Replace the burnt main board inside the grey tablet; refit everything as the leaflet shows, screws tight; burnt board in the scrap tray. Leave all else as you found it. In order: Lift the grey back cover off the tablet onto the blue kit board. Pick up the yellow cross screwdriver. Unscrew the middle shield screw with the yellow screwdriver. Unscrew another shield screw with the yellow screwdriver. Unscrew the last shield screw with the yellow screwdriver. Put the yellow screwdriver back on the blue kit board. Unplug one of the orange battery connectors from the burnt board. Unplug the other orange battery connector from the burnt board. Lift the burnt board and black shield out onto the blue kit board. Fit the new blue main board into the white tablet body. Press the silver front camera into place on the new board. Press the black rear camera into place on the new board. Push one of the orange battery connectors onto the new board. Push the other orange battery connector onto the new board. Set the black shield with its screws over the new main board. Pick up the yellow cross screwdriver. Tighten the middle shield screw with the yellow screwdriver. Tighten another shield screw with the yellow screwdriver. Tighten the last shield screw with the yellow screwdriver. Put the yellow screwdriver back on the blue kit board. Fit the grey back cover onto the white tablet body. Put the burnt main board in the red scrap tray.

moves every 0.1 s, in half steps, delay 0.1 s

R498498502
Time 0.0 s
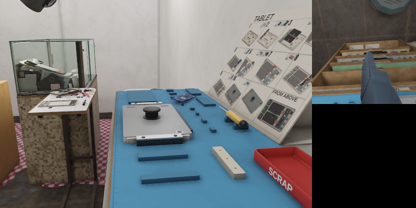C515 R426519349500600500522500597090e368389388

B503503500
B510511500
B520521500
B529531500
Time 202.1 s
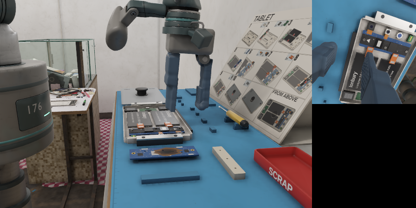C515 R507538375493600499401493487036e444415408

R599494512
R589494511
R569496511
R547496508
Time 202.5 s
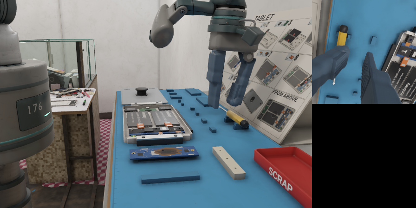C515 R528537377493600499401493487026e454428409

R522496504
R506496502
hold
R498498502500500498500
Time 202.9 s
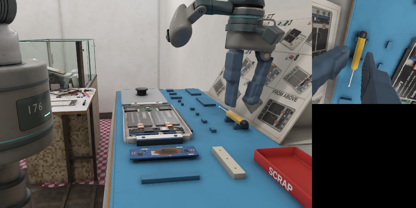C515 R534537378493600499401493487026e458433410

hold
hold
R498514500500500502496
R498530500498500504500
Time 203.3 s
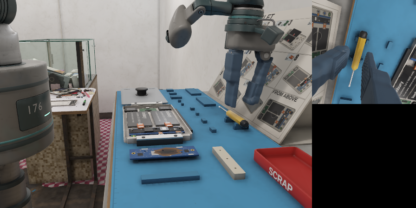C515 R535537378494600499401494487026e457432410

R498538500
R500530502
R498526500500500500500
R498522500500500500495
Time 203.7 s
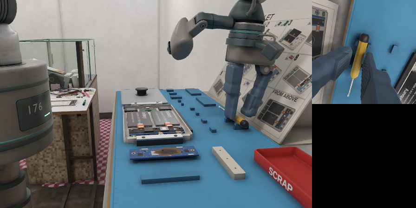C515 R535544378492600499401492487022e460437409

R500514500
R502504502
hold
hold
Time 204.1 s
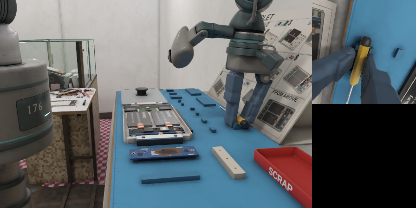C515 R535548377491600499401491487017e461440409

R498498502500500500494
hold
R498498502500500500496
hold
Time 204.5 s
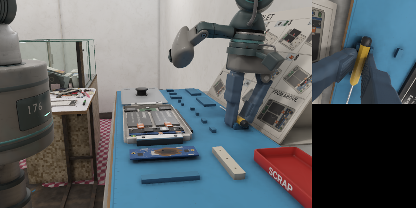C515 R535548378491600499401491487014e461440409

R498498502500500500496
hold
hold
R498474500
R500454494494500498500
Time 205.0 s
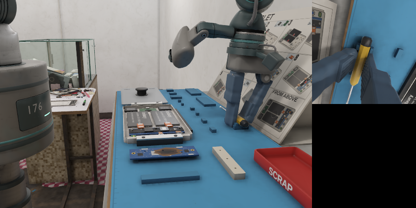C515 R535548378491600499401491487013e461440409

R501444468469500490500
R504452444443498484500
R507454433426496480500
R509458435424496480500
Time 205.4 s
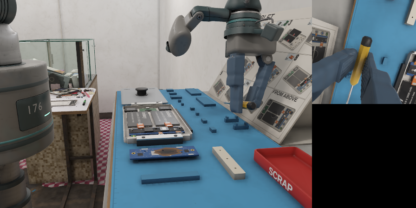C515 R536539371497598479401494488013e458431413

R509478457439496485500
R506502479455498490500
R504510496473498494500
R498504500488500499500
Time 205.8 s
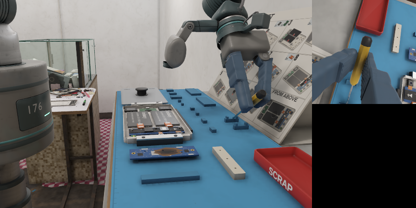C515 R538535361508578438401500487013e458427420

hold
hold
R497490514510500501500
R494484529522500502500
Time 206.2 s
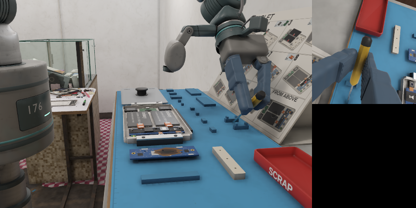C515 R537536361508577437401499487013e458428421

R491476539534500503500
R490476545545500506500
R492474553553500508500
R492478555557500508500
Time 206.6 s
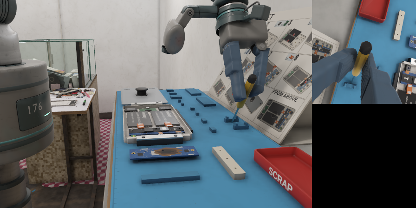C515 R536531369505591458401499487014e455423420

R492484557553500506500
R492488553546500504500
R493492541536500503500
R494496529528500504500
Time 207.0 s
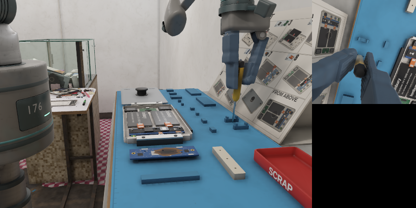C515 R535528380501600490401500487014e453422415

hold
R496502504506500502490
R496502502502500500500
hold
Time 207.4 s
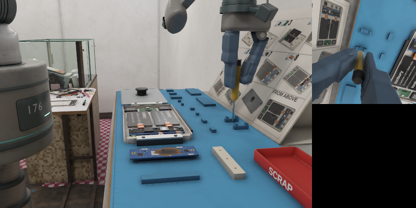C515 R535529382500600500401500487013e453424413

hold
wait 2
R496480500
R492462497
R465460489
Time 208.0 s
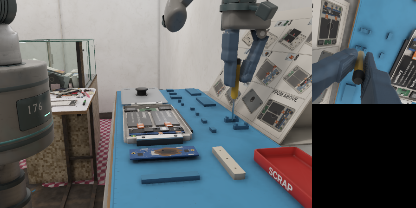C515 R535527382500600500401500487013e453423413

R434472481
R412484475
R406490473
R404496474
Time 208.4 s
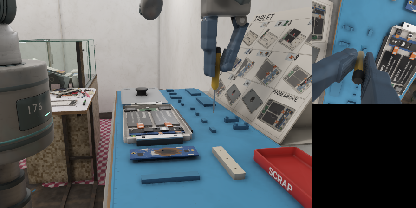C515 R521522377501600500401501487013e445414412

R406498475
R410500479
R420502482
R439502487
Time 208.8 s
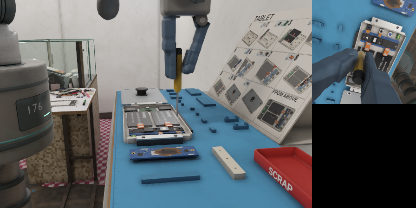C515 R502522372501600500401501487013e434404410

R457502493
R476502498
hold
hold
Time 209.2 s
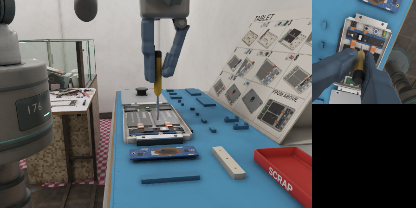C515 R494523370500600500401500487013e429401410

hold
R498496502500510500500
R498496502500518500500
R498498496500522500500
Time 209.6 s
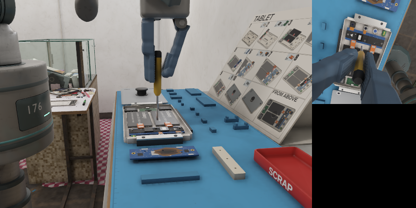C515 R494523370500600500400500491013e429401410

R495502490500522500500
R495504486500522500500
R495502486500522498500
R496502494498522498500
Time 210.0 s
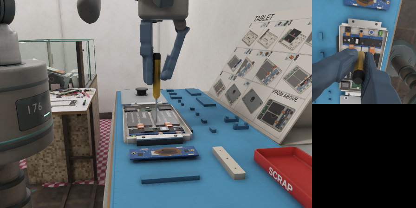C515 R494524368500600500400500507013e429402408

R496504500498522500500
hold
R498500502500504500500
hold
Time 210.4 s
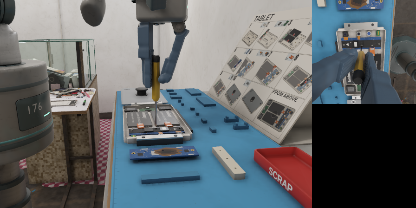C515 R494525367500600500402500519013e429402408

R498496502
hold
hold
R498504504
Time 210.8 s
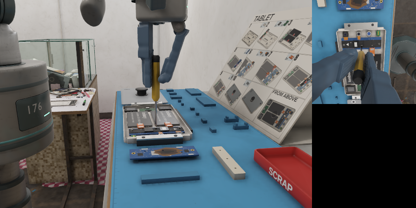C515 R494525367500600500402500519013e429402408

R498508504500508500500
R500506506500548500500
R502504506500592500500
R502504506500616500500
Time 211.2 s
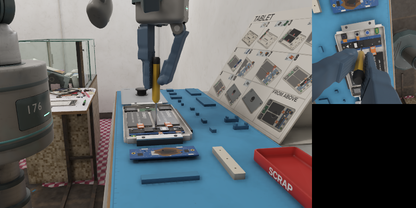C515 R494526368500600499409500541013e430402408

R504504506502620498500
R504504504500618498500
R504504504500618498500
R504504502500620498500
